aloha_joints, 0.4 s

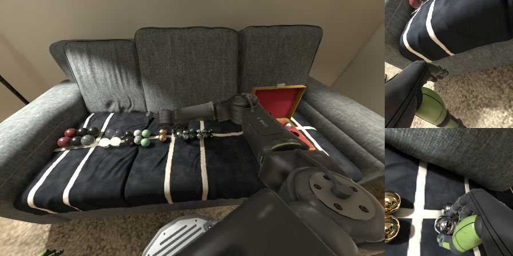R joints 80 32 -98 89 -132 93 -64, 551 -220 47, -1 -1 -100, 57 -82 0, 21, tips 15 22 124, 15 72 125, 7 44 64, -9 41 58, -21 41 52. L joints -43 30 23 135 33 -59 7, 265 350 -27, 0 0 -100, -100 0 0, 96, tips 15 12 123, 21 -106 124, 4 -106 125, -13 -107 122, -28 -104 102. Torso joints 80. Base. Head -30 45. Camera 90 -40 579, 61 -35 -71, -50 -87 0
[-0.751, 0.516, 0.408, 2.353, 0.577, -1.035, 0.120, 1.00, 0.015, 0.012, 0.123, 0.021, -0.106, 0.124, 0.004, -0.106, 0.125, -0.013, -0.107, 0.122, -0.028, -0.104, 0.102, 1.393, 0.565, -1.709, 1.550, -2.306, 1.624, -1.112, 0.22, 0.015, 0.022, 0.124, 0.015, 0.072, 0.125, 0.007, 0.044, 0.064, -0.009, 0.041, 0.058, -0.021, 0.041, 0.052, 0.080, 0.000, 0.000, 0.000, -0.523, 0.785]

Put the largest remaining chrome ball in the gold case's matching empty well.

[-0.751, 0.516, 0.408, 2.353, 0.577, -1.035, 0.120, 1.00, 0.015, 0.012, 0.123, 0.021, -0.106, 0.124, 0.004, -0.106, 0.125, -0.013, -0.107, 0.122, -0.028, -0.104, 0.102, 1.438, 0.808, -1.702, 1.847, -2.291, 1.701, -1.065, 0.07, 0.016, 0.036, 0.121, 0.017, 0.058, 0.122, 0.007, 0.045, 0.063, -0.010, 0.041, 0.057, -0.021, 0.041, 0.051, 0.080, 0.000, 0.000, 0.000, -0.523, 0.785]
